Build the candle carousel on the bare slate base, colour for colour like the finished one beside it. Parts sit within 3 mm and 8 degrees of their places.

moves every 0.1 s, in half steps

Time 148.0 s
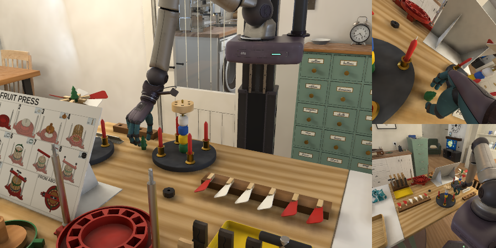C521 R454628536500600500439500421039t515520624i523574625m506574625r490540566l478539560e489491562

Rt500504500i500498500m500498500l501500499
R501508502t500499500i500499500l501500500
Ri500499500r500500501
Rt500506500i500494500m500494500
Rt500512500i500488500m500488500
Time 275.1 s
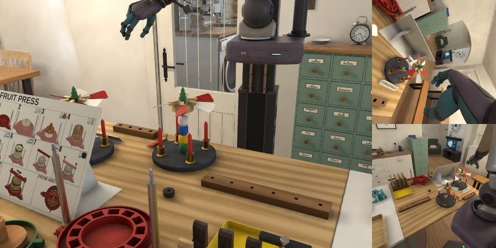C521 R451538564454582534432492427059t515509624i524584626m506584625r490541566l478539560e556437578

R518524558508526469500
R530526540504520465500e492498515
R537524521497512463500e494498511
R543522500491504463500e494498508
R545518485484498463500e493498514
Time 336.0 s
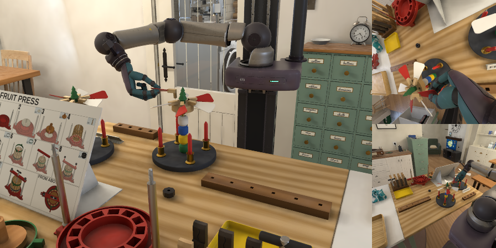C521 R470578530596525490473587458000t515541624i524553625m506554625r490543556l478541551e480541620

R512502492502502509500e503480503
R510502494504502507500e504484505
Re503490503
hold
hold
hold
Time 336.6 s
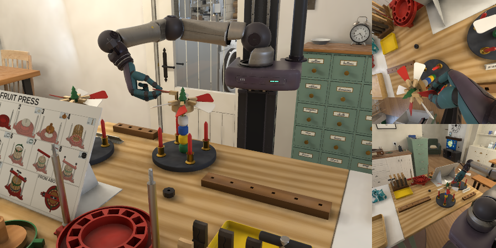C521 R471579529595529490469586460000t515541624i524553625m506554625r490543556l478541551e481538621

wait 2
R501500502501502502500
R503504503503502500500
R503506503
R503506503
R501506502
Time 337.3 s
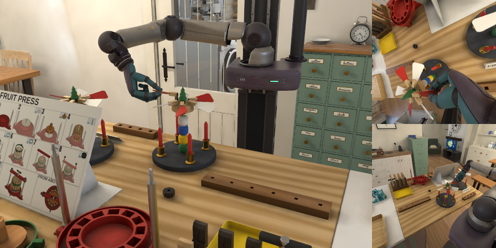C521 R471580529595530489469587462000t515541624i524553625m506554625r490543556l478541551e481538621

R501506502
R501506502
R503504500
hold
R503500500
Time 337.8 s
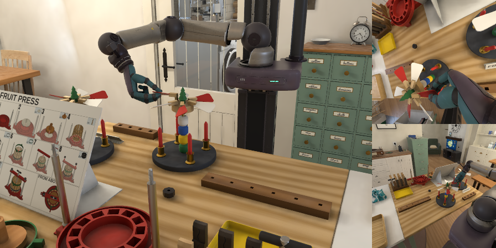C521 R471581529595530489469587462000t515541624i524553625m506554625r490543556l478541551e481539621

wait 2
R503500500
R503502500
R501506502
R501506502
R503506500
R503506500t502513495i498494497m499493496
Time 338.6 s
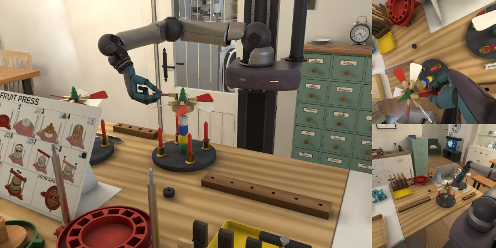C521 R470582529595530489469587462000t515541624i524553625m506554625r490543556l478541551e481540621

hold
hold
hold
hold
R504496502503500503500
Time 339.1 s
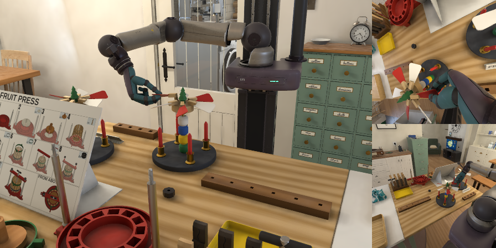C521 R470583529595529489469587462000t515541624i523553625m506554625r490543556l478541551e481540621

R503494500504500505500
R503492500504500507500
R503492500505498509500
R503490500506498510500
R504490499506498510500
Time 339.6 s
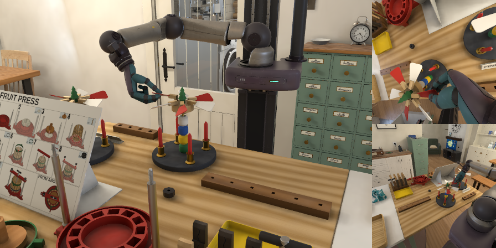C521 R471582529593534491465586464000t515541624i523553625m506554625r490543556l478541551e481537621

R504492499505500509500
R503492500
hold
hold
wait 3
R501502502
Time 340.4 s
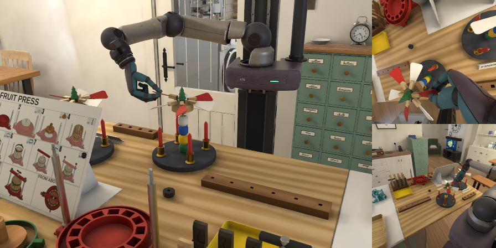C521 R471581529592538492462586466000t515541624i523554625m506554625r490543556l478541551e481535621

R501504502497500500500
R501506502494500500500
R501506502493500498500
R501508502493498498500
R501508502495498497500
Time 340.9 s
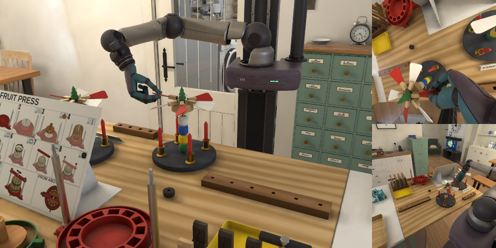C521 R470582529592537491462585463000t515541624i523554625m506554625r490543556l478541551e481537622

R501508502495498497500
R503506503496500498500
hold
hold
hold
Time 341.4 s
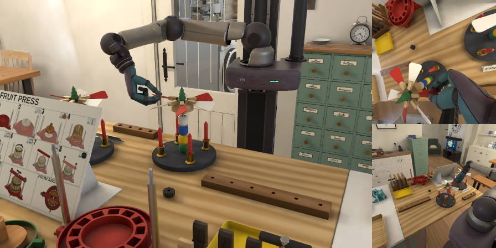C521 R470584530593535490464584461000t515541624i523554625m506554625r490543556l478541551e481539622

hold
hold
R503502500497500500500
R501506502496500498500
R501508502495500497500
R500508500495500497500
